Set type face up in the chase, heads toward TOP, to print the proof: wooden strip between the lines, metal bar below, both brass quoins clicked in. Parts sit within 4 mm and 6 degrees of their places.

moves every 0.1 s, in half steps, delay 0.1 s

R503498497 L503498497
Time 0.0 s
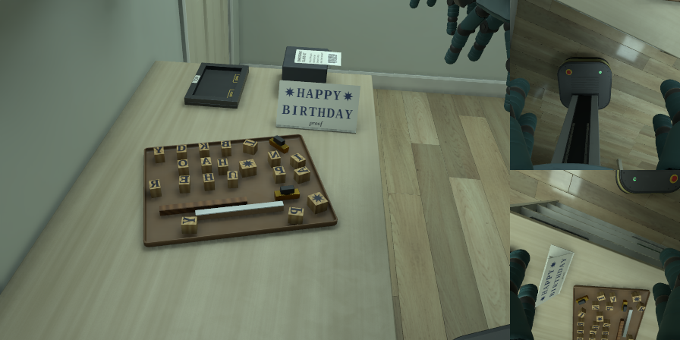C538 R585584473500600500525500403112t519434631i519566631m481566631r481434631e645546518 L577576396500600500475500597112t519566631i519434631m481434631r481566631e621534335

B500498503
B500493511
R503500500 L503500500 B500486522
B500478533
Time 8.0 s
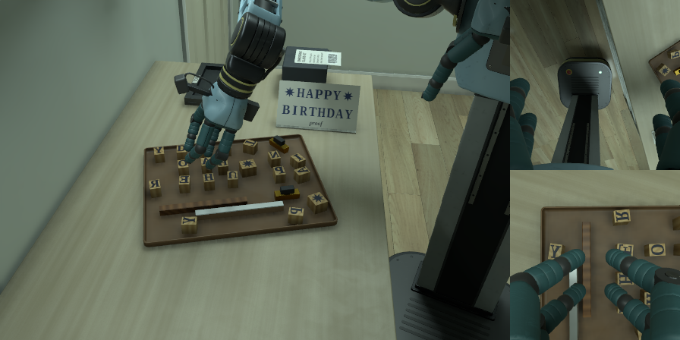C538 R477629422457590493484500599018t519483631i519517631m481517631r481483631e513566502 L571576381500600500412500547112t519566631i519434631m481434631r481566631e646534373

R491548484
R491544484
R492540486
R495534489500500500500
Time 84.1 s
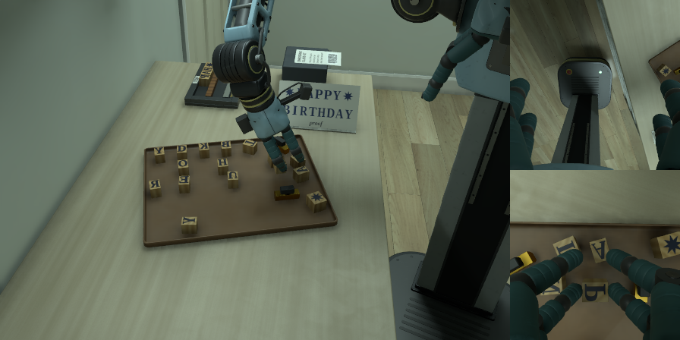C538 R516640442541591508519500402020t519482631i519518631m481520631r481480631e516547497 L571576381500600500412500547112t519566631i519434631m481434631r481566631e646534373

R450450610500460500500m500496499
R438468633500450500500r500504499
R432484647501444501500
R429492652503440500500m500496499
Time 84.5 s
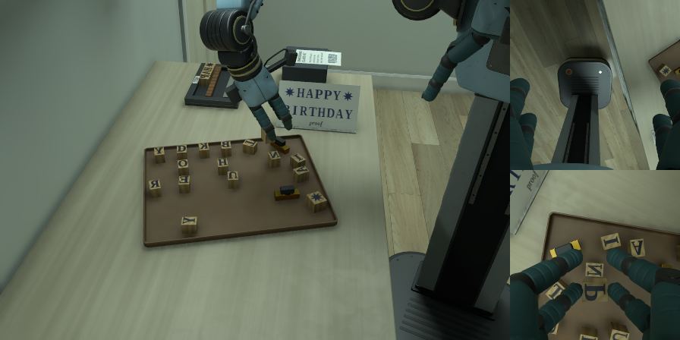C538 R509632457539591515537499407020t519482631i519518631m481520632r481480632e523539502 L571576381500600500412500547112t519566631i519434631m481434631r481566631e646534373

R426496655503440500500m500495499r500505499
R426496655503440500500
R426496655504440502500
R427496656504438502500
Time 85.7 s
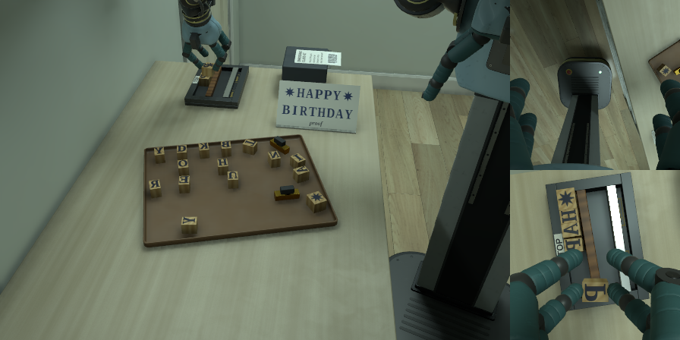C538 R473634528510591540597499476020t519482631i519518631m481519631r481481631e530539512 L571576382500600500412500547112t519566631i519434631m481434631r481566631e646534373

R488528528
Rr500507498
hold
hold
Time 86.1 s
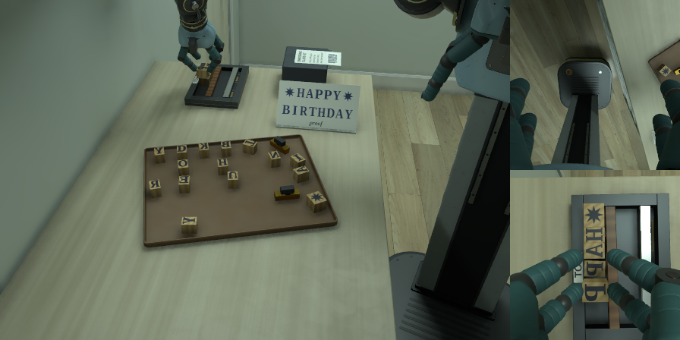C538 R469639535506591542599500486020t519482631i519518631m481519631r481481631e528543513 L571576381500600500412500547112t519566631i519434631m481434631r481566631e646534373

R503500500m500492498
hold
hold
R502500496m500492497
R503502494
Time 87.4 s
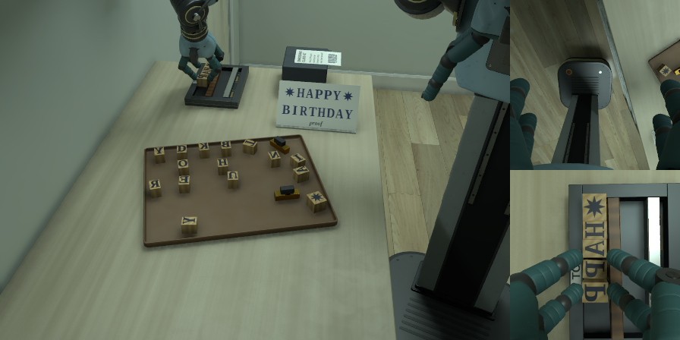C538 R469645535506590542599500486020t519482631i519518631m481519631r481481631e526546513 L571576381500600500412500547112t519566631i519434631m481434631r481566631e646535373

R504504507
hold
Rm500491498r500509498
hold
R501498501
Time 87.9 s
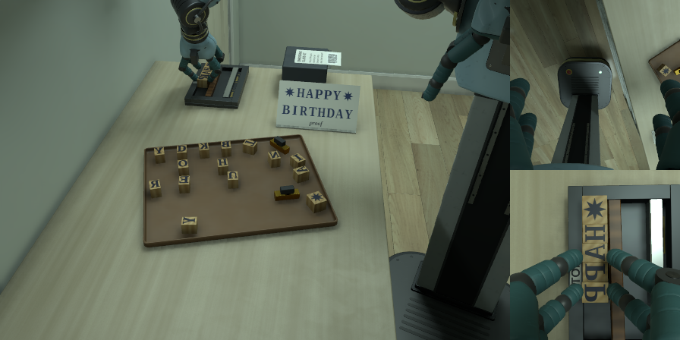C538 R469646536506590542599500486020t519482631i519518631m481519631r481481631e526547513 L571576381500600500412500547112t519566631i519434631m481434631r481566631e646535373

Rr500510497
hold
Rt500493500i500507500m500498498r500502498
Rm500499498r500501498
Rm500500498r500500498
Rm500500498r500499499
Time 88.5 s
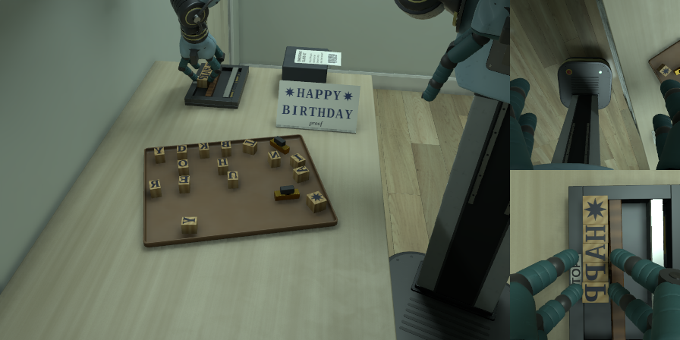C538 R469646536506590542599500486031t519476631i519523631m481520631r481480630e526547513 L571576381500600500412500547112t519566631i519434631m481434631r481566631e646535373

R503498500m500501499r500498499
Rm500502500r500498500
Rm500503501r500497501
Rm500504501r500497501
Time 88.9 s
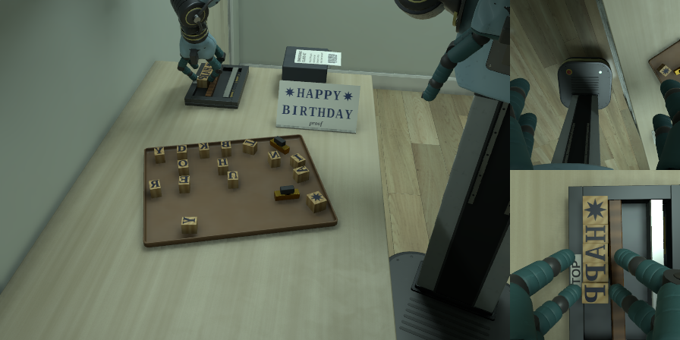C538 R469646536506590542599500486034t519475631i519525631m481521629r481479630e526547513 L571576381500600500412500547112t519566631i519434631m481434631r481566631e646535373

R503492500m500503501r500497501
R503482500m500502501
R503468500
R503456500
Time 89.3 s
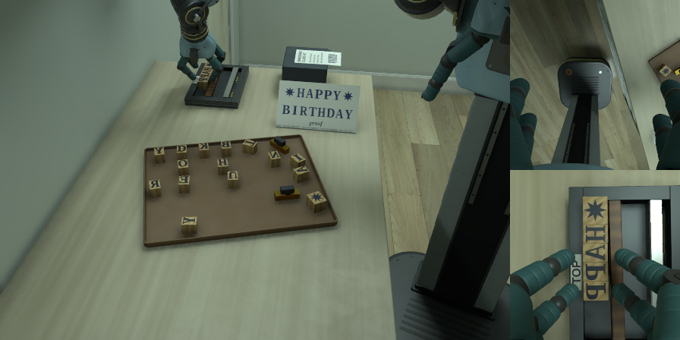C538 R469645536505590542599500486034t519475631i519525631m481525631r481476631e526546513 L571576381500600500412500547112t519566631i519434631m481434631r481566631e646535373

R505444485500512500500
R507438452501534499500
R510442411503560497500
R512458376504582496500
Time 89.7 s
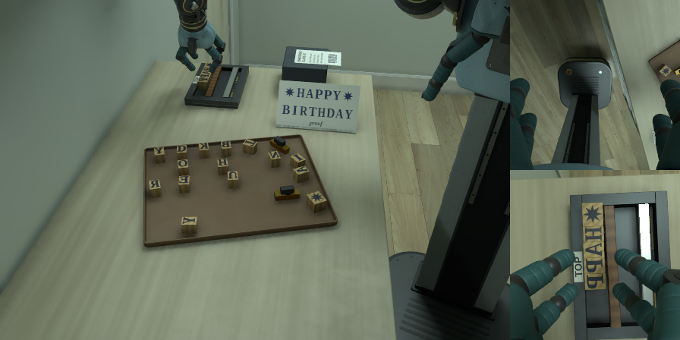C538 R469637533508590542598501481034t519475631i519525631m481525631r481475631e528543513 L571575382500600500412500547112t519566631i519434631m481434631r481566631e646535373

R513476350504598496500
R515488338506606495500
R515496332504610493500
R515498332503612492500
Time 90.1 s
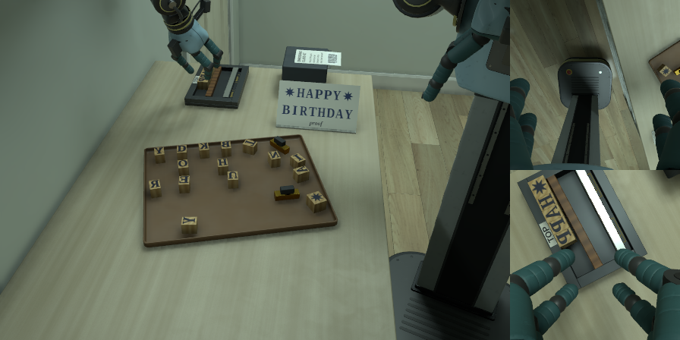C538 R471632512528589536578501438034t519475631i519525631m481525631r481475631e522547507 L571576381500600500412500547112t519566631i519434631m481434631r481566631e646535373

R514500331503614492500e461590476
R514500331502614490500
R512500332499614490500
R509498332498614489500
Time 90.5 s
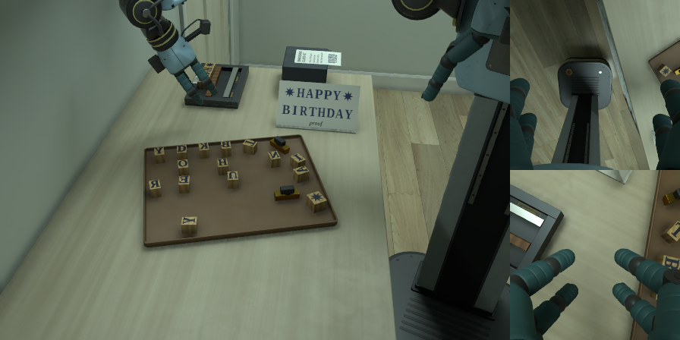C538 R472632484547587515529501404034t519475631i519525631m481525631r481475631e515559503 L571576381500600500412500547112t519566631i519434631m481434631r481566631e646534373

R506498332496614490500
R505496333495614491500
R503496346495604491500
R503496368493588493500
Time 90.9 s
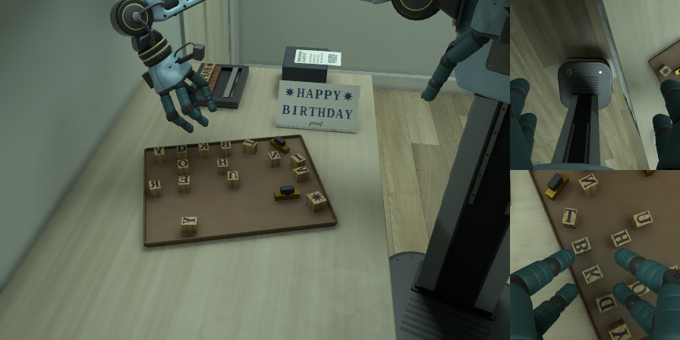C538 R473632457550585484469501405034t519475631i519525631m481525631r481475631e512568501 L571576381500600500412500547112t519566631i519434631m481434631r481566631e646534373

R502496391493574496500
R500496407493566496500e501478499
R500496409493564496500e502434479
R502496402492566497500e501398452
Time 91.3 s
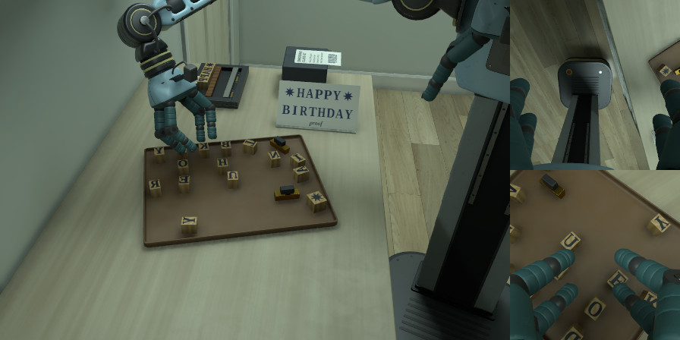C538 R473632437541583462431501427034t519475631i519525631m481525631r481475631e512567501 L571575381500600500412500547112t519566631i519434631m481434631r481566631e646534373

R505500394493568498500e504378422
R505510380493578498500e506384395
R503528366493590498500e509404373
R501548378494588500500e507440376
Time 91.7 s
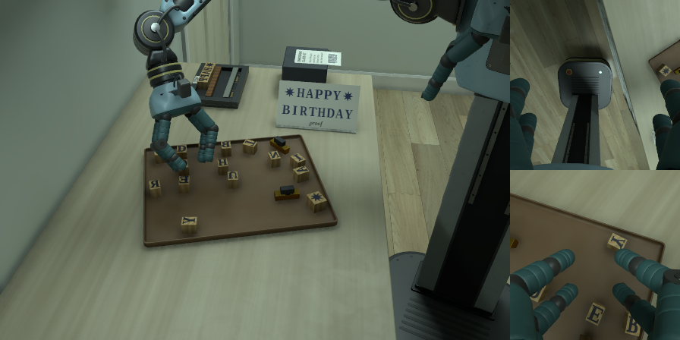C538 R473631421526580447410500456034t519475631i519525631m481525631r481475631e513550491 L571575382500600500412500547112t519566631i519434631m481434631r481566631e646534373

R501562411497570500500e500478404
R502556449497546500500e495504439
Re494510470
R500516494
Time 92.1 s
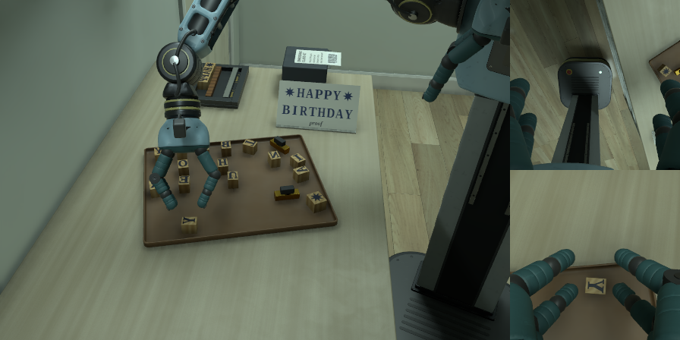C538 R472639404504579439400500494034t519475631i519525631m481525631r481475631e514543475 L571576381500600500412500547112t519566631i519434631m481434631r481566631e646534373

hold
R503500500
hold
hold
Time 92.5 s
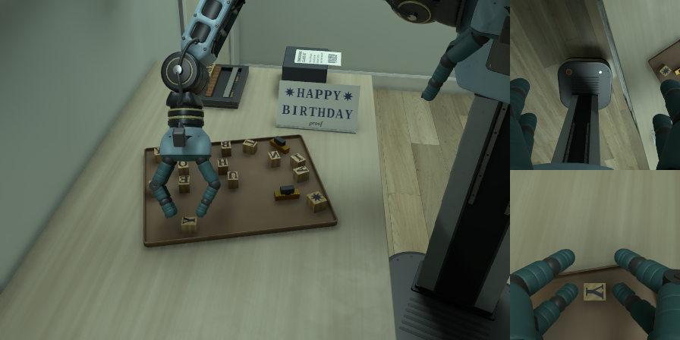C538 R472641403501579438400500499034t519475631i519525631m481525631r481475631e513544474 L571575382500600500412500547112t519566631i519434631m481434631r481566631e646534373

R503506500501500501500
R504514502
R504524502
R504530502e490520487
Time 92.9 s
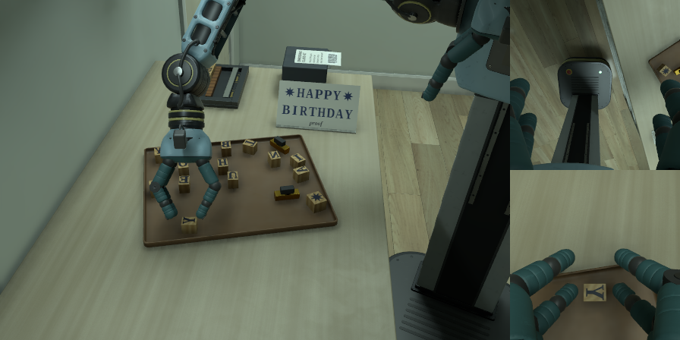C538 R472642403500579438400500499034t519475631i519525631m481525631r481475631e513544473 L571576381500600500412500547112t519566631i519434631m481434631r481566631e646534373

R503526503e492518486
R504520502e495512483
R503512500
hold
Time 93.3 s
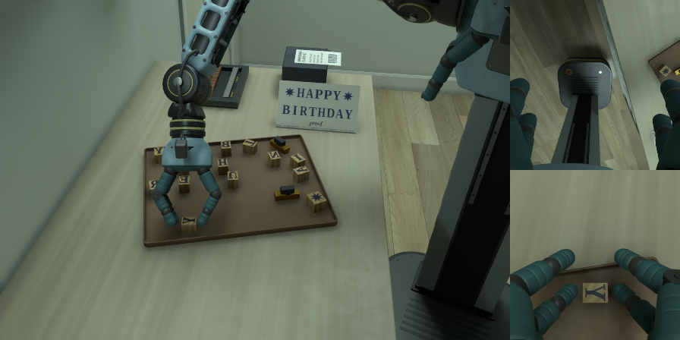C538 R472646403500579439400500499034t519475631i519525631m481525631r481475631e512547472 L571576381500600500412500547112t519566631i519434631m481434631r481566631e646534373

hold
hold
hold
Rt500504500i500495500m500495500r500504500
hold
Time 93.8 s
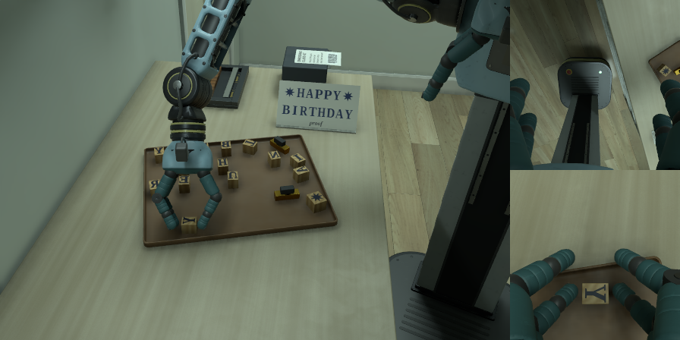C538 R472647403500579439400500499034t519475631i519525631m481525631r481475631e512547471 L571576381500600500412500547112t519566631i519434631m481434631r481566631e646534373

Rt500504500i500495500m500495500r500504500
Rt500504500i500496500m500496500r500504500
Rt500503499i500494498m500494498r500505498
Rt500508498i500487496m500487496r500513496
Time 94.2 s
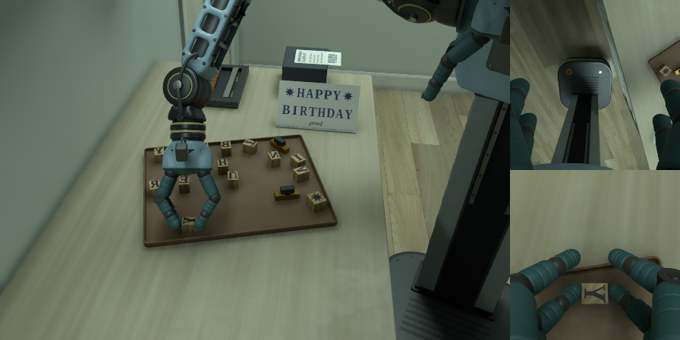C538 R472647403500579439400500499023t519480631i519519631m481520631r481480631e512547471 L571576381500600500412500547112t519566631i519434631m481434631r481566631e646534373

Rt500512495i500481492m500479491r500520492
Rt500511496i500483493m500478491r500521492
R503492503t500495503i500510504m500500501r500501501
R503480503t500491504
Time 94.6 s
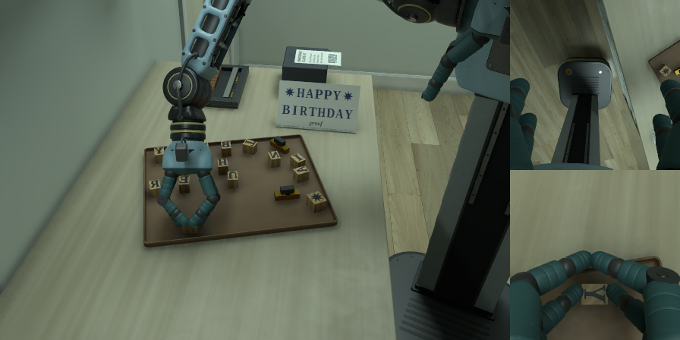C538 R472647403500579439400500499000t519490627i519504625m481518631r481481630e512547471 L571576381500600500412500547112t519566631i519434631m481434631r481566631e646534373

R504460502i500513505e515470486
R503438500
R504426516m500498499r500503500
R500422544
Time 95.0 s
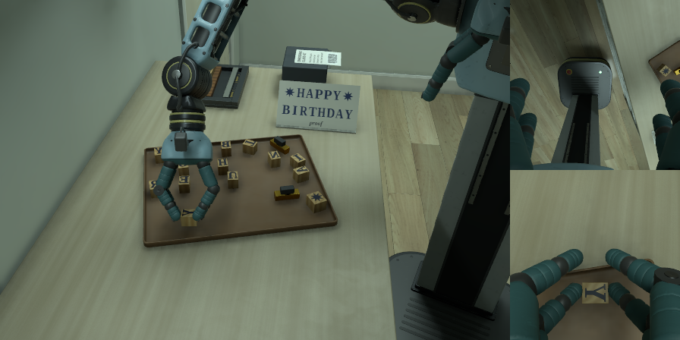C538 R472641403500579439400499499019t519482631i519517631m481520632r481480632e514543470 L571576381500600500412500547112t519566631i519434631m481434631r481566631e646534373

R499432583500502500500m500497499
R496450622500504500500r500503499
R494468648500506500500
R495484664501506499500m500496499r500504499
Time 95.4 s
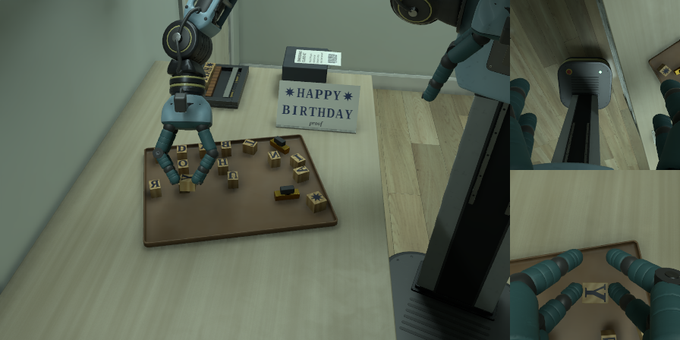C538 R471631416499579438400499501020t519482631i519518631m481520632r481481632e519534476 L571576381500600500412500547112t519566631i519434631m481434631r481566631e646534373

R496494668501506499500r500504499
R498498670501506499500
R496500671m500495498r500504498
R496500671500506500500
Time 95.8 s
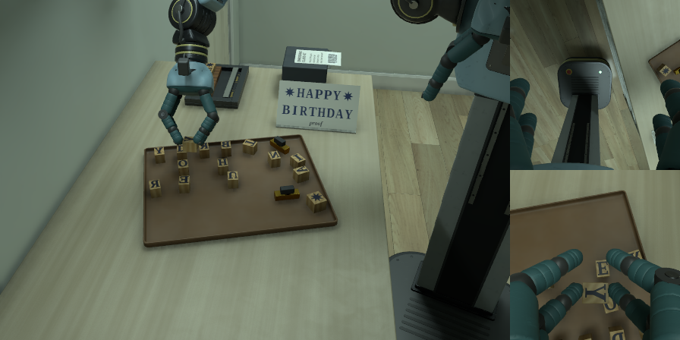C538 R470630442497579438400500504020t519482631i519518631m481520632r481481632e523531489 L571576381500600500412500547112t519566631i519434631m481434631r481566631e646535373

R495500672
R498500673501506499500m500495499
R496500674503506500500r500505499
R496500671503506500500m500495499
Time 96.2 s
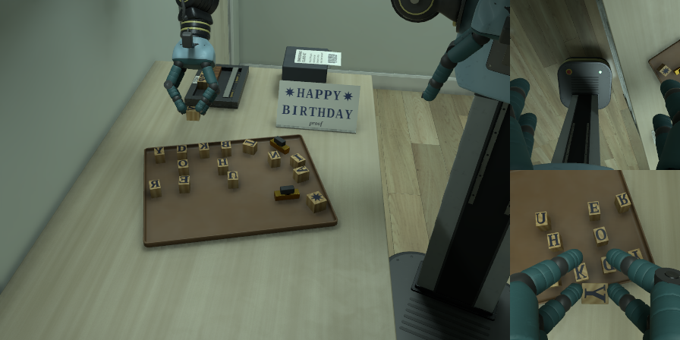C538 R469630469495578438400500507020t519482631i519518631m481519631r481480631e526532498 L571576382500600500412500547112t519566631i519434631m481434631r481566631e646535373

R495500672503506500500m500494499
R496500671r500506498
R496508671501506499500m500494498
R496524668
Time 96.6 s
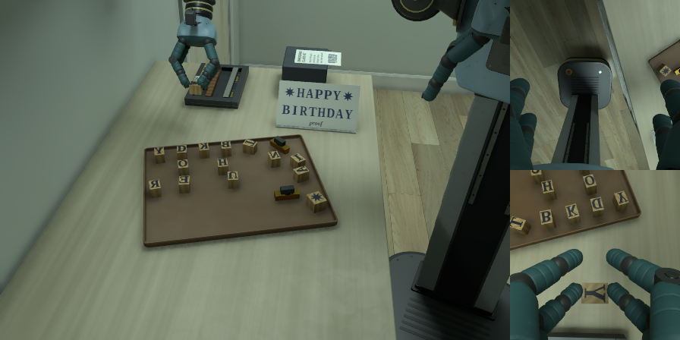C538 R468630496493578438401500511020t519482631i519518631m481519632r481481631e526537504 L571576381500600500412500547112t519566631i519434631m481434631r481566631e646535373

R498540644503504500500r500506498
R500550599
R501546557r500507498
R502530526
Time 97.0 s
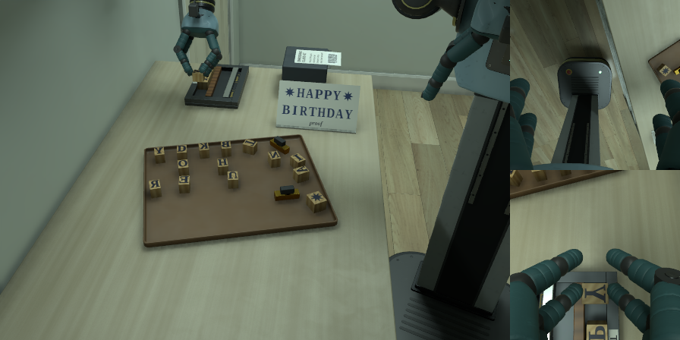C538 R467636518492579439401500513020t519482631i519518631m481519631r481481631e522552511 L571575382500600500412500547112t519566631i519434631m481434631r481566631e646535373

Rm500493498
hold
hold
Rr500508498
hold
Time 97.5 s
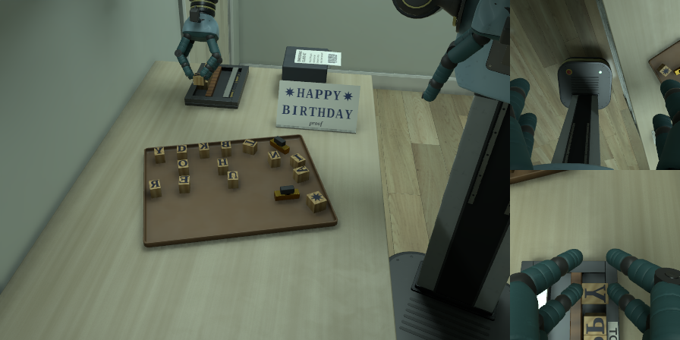C538 R467638519492579439401500513020t519482631i519518631m481519631r481481631e521554511 L571576381500600500412500547112t519566631i519434631m481434631r481566631e646535373

hold
Rm500492498
R506500503
R507502507499500501500r500508498
R508504512
R505508514
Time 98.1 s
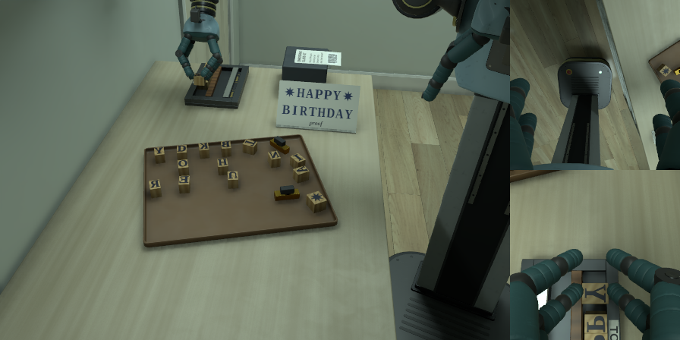C538 R467639520492579439401500513020t519482631i519518631m481519631r481481631e521554512 L571576381500600500412500547112t519566631i519434631m481434631r481566631e646535373

R505512514
R505514514r500509498
R505518511m500491497
R504524507
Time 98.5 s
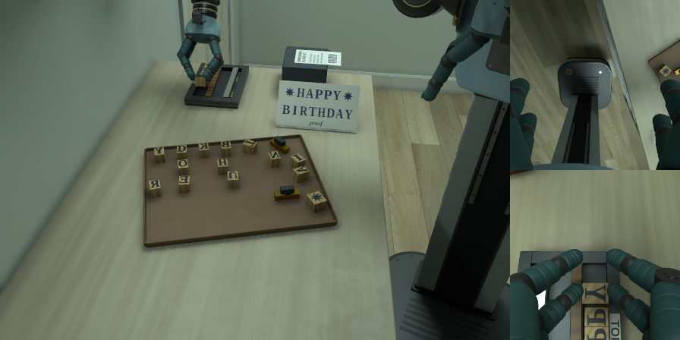C538 R468641522492579439401500513020t519482631i519518631m481519631r481481632e521557512 L571576381500600500412500547112t519566631i519434631m481434631r481566631e646535373

R503522506
R503518506r500509497
hold
hold
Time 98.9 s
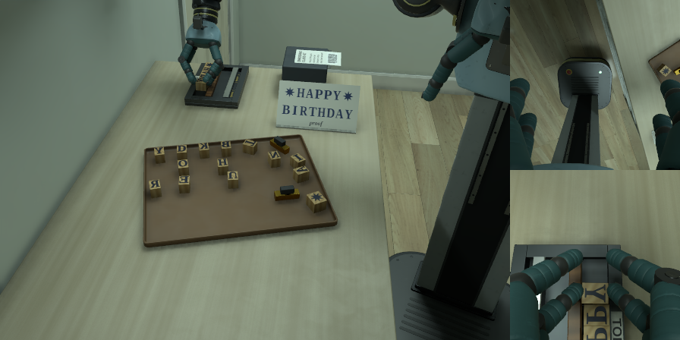C538 R468644523492579439401500513020t519482631i519518631m481519631r481481632e520560512 L571576381500600500412500547112t519566631i519434631m481434631r481566631e646535373

R501500501
hold
Rm500490497r500509496
R503498500
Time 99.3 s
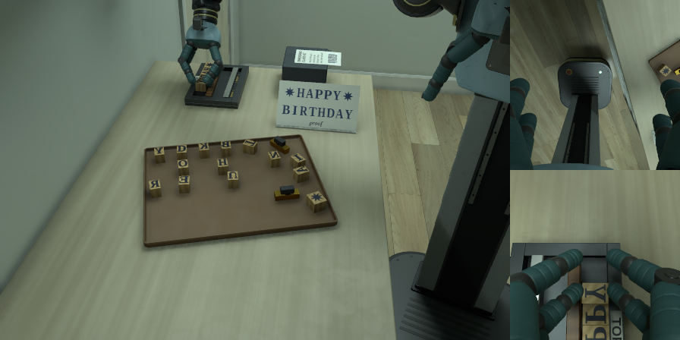C538 R468645524492579439401500513020t519482631i519518631m481519631r481481632e520561512 L571576381500600500412500547112t519566631i519434631m481434631r481566631e646535373

hold
Rr500510497
hold
Rt500493500i500507500m500498497r500502498
Rm500499497r500501498
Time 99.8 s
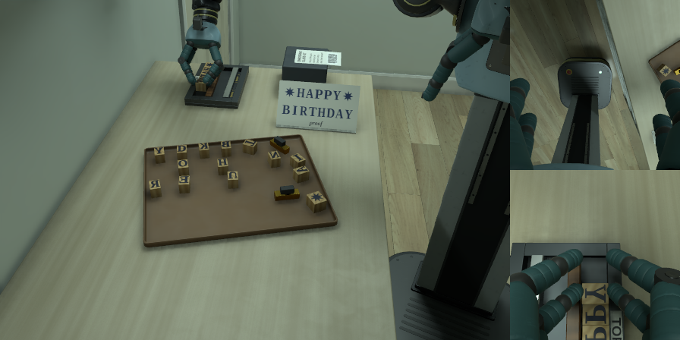C538 R468645524492579439401500513023t519480631i519519631m481519631r481481631e520561512 L571576381500600500412500547112t519566631i519434631m481434631r481566631e646535373

Ri500506500m500500498r500500498
Rm500500499r500499499
Rm500501500r500499499
Rm500502500r500498500
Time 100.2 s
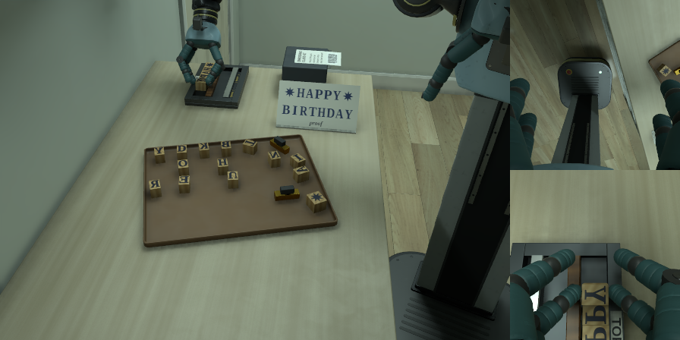C538 R468645524492579439401500513034t519475631i519525631m481520629r481479629e520561512 L571576381500600500412500547112t519566631i519434631m481434631r481566631e646535373

Rm500503501r500497501
Rm500504502r500496502
R503492500
R503482500m500502501
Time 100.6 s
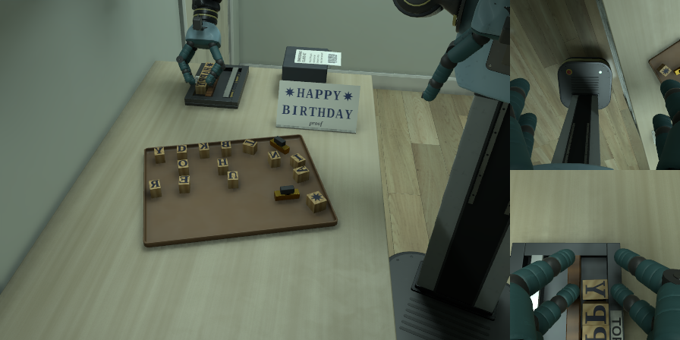C538 R468645524492579439401500513034t519475631i519525631m481524631r481476631e520561512 L571576381500600500412500547112t519566631i519434631m481434631r481566631e646535373

R503468500
R503456500
R512446486500486500500
R527440464501464499500
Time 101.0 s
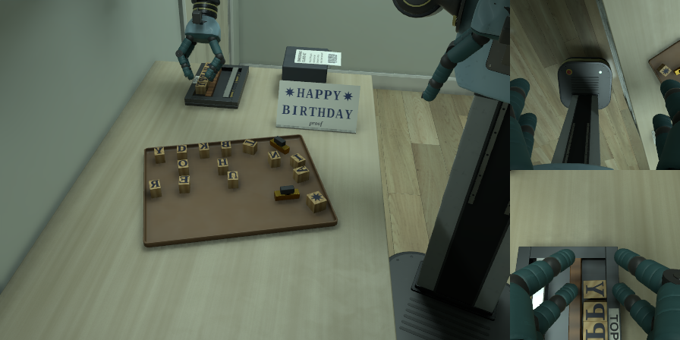C538 R468640524492579439401499513034t519475631i519525631m481525631r481475631e521558512 L571576381500600500412500547112t519566631i519434631m481434631r481566631e646535373

R543446438503436500500
R556458414506414500500
R565474400507398502500
R570486393507390502500
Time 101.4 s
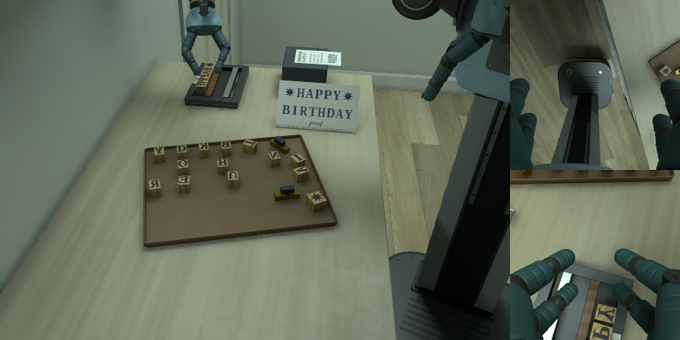C538 R476632512516581443404499473034t519475631i519525631m481525631r481475631e522547508 L571576381500600500412500547112t519566631i519434631m481434631r481566631e646535373

R573492390506386503500
R574496392506384503500
R574498392503384503500
R573498393504384504500
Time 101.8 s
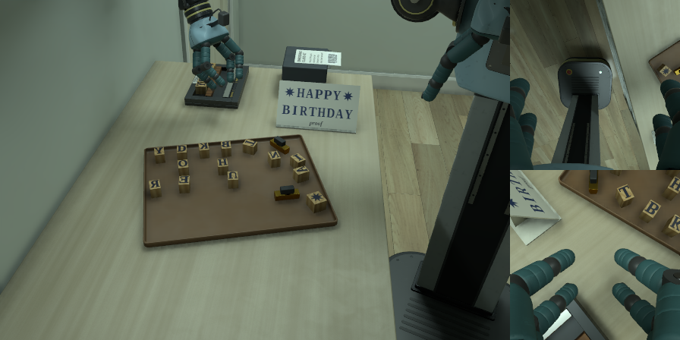C538 R486632497541583462432500427034t519475631i519525631m481525631r481475631e522540502 L571576381500600500412500547112t519566631i519434631m481434631r481566631e646535373

R571498395503386506500
R571498395503386506500
R571500397500386506500
R571500397498386504500e504476455
